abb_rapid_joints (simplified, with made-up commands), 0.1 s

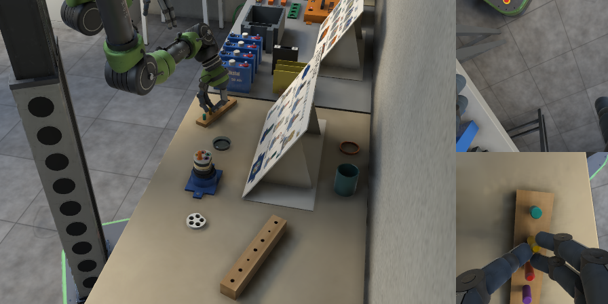R joints -49 3 83 -34 -89 -90, 368 34 891, -11 2 -99, -76 65 10, 0, tips 0 -8 145, 12 12 148, -12 4 145. L joints 31 -16 126 -42 -105 -104, 272 421 1042, 0 0 -100, -51 86 0, 126, tips 0 75 145, 12 -74 147, -12 -74 147. Torso joints 813. Base. Camera 55 -1268 1802, 21 74 -64, 96 -27 0
T_ROB_R: MoveAbsJ [-48.8,2.5,83.4,-34.3,-88.8,-90.2], v10, fine, tool0;
T_ROB_R: g_MoveTo 0.0;
T_ROB_R: Set_thumb [0.0,-8.0,145.5];
T_ROB_R: Set_index [11.5,12.0,147.6];
T_ROB_R: Set_middle [-11.5,4.5,145.0];
T_ROB_L: MoveAbsJ [31.4,-16.2,126.2,-41.6,-104.6,-103.9], v10, fine, tool0;
T_ROB_L: g_MoveTo 126.1;
T_ROB_L: Set_thumb [0.0,75.2,145.4];
T_ROB_L: Set_index [11.5,-74.1,146.5];
T_ROB_L: Set_middle [-11.5,-74.1,146.5];
Set_torso [813.0];
Set_base [0.0,0.0,0.0];

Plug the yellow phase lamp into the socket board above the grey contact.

T_ROB_R: MoveAbsJ [-48.5,1.3,88.1,-34.4,-91.5,-92.5], v200, fine, tool0;
T_ROB_R: Set_thumb [0.0,-2.2,143.1];
T_ROB_R: Set_index [11.5,3.0,144.6];
T_ROB_R: Set_middle [-11.5,3.7,144.7];
